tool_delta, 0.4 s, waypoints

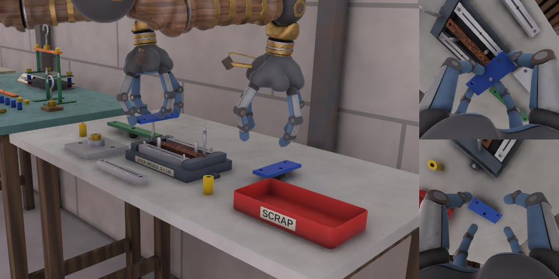R 138 278 1090, -8 99 10, 81 1 58, 115, tips 0 -64 179, 57 0 179, 0 71 179, -57 0 179. L -138 281 1234, 13 98 -13, -71 0 -70, 118, tips 0 68 179, 28 0 171, 0 -70 179, -29 0 171. Camera 392, 1 27 96, 100 -2 0

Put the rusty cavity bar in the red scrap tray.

R574452480500495525462t500521500i480500500m500480500r521500500 L474493444499500501486t500473494i498500500m500538491r503500499
